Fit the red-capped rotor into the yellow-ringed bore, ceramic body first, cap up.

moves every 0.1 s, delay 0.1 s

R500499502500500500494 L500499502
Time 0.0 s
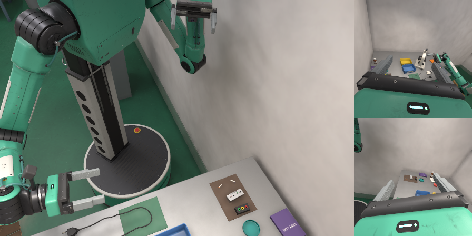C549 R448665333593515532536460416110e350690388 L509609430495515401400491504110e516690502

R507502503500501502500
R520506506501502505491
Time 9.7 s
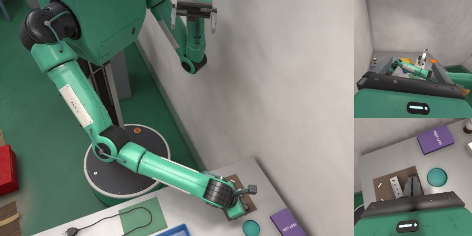C549 R560735348557581515525500403003e443680377 L509609430495515401400491504110e516690501

hold
hold
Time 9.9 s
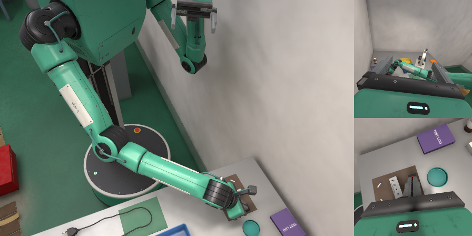C549 R560735348557581515525500403003e443680377 L509608430495515401400491504110e516690501

hold
R499500501500500500510
R499500501500500500517
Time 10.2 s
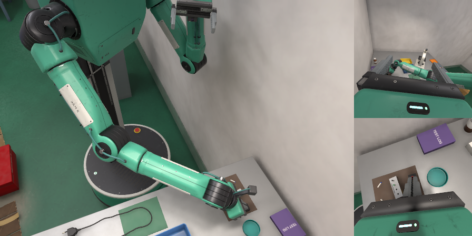C549 R560735348557581515525500403003e443680377 L509608430495515401400491504110e516690501

R500499501
R499497501
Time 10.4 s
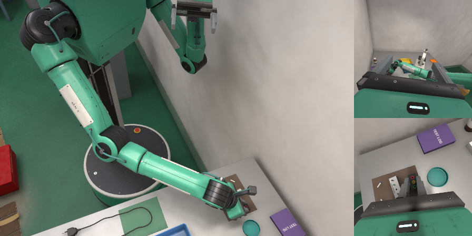C549 R560736348557581515525501403020e443680377 L510609430495515401400491504110e516690501

R498493501
R496489501499500500525
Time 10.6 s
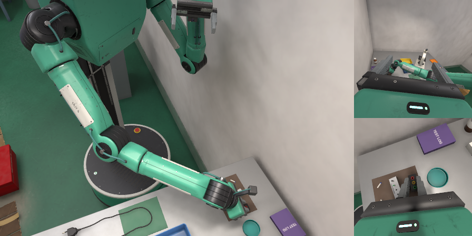C549 R561736348557581515525501403020e443680377 L510609430495515401400491504110e516690501

R493481500
R489474498500500500540
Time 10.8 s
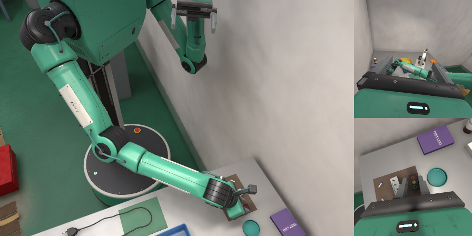C549 R560733348557581515525500403041e442681376 L510609430495515401400491504110e516690501

R483465496501500500540e484502491
R477459495500500500540e479503489
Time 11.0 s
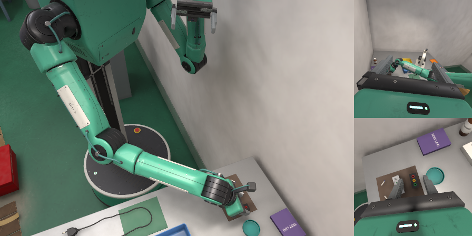C549 R558728348557581514525500403066e439681375 L510609430495515401400491504110e516690501

R474460495500500500525e478502488
R476465496
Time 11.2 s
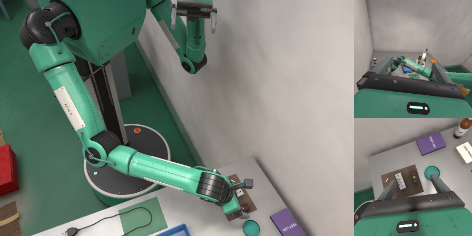C549 R553720347557581514525500403105e434682372 L510609430495515401400491504110e516690501

R482476497
R490485498
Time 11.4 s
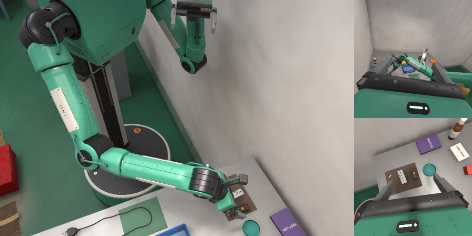C549 R548713345557581514525500403110e429683370 L509608430495515401400491504110e516690501

R495493500
hold
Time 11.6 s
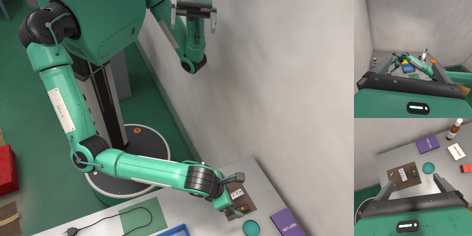C549 R545709345557581514525500403110e428682368 L509608430495515401400491504110e516690501

hold
hold
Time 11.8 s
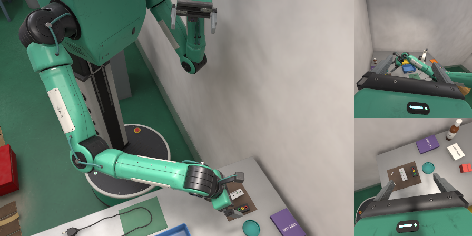C549 R545709345557581515525500403110e427682368 L510609430495515401400491504110e516690501

hold
hold
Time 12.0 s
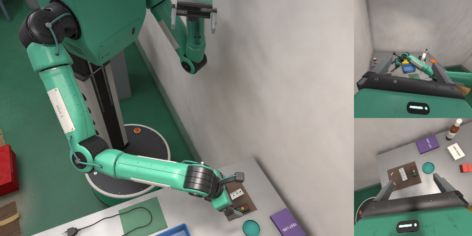C549 R545709345557581515525500403110e427682368 L509609430495515401400491504110e516690501

hold
hold
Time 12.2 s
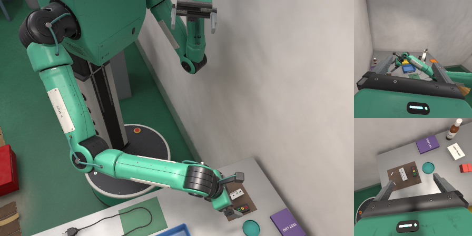C549 R545709345557581515525500403110e427682368 L509609430495515401400491504110e516690501

hold
hold
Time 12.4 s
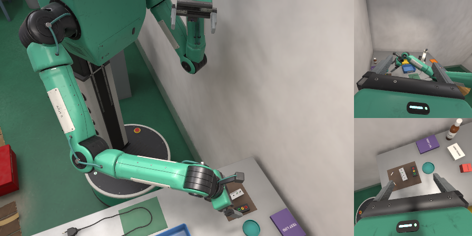C549 R545709345557581515525500403110e427682368 L509609430495515401400491504110e516690501

done
